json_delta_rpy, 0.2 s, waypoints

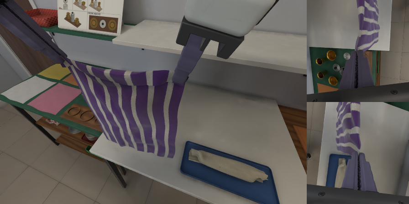R 348 -101 1237, 38 2 -93, 82 -47 32, 3. L 472 154 1236, 22 -30 -93, -88 36 -32, 2. Base. Head -10 45. Camera 150 -14 1374, 70 -12 -71, -17 -99 0

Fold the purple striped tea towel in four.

{"right": {"position": {"x": -12.3, "y": 2.0, "z": -1.5}, "rotation": {"roll": 1.1, "pitch": 0.8, "yaw": -2.5}, "grip": 0.00}, "left": {"position": {"x": 3.6, "y": -6.5, "z": -1.5}, "rotation": {"roll": 0.9, "pitch": 0.4, "yaw": -3.7}, "grip": 0.00}, "head": {"pan": 0.9, "tilt": 0.4}}
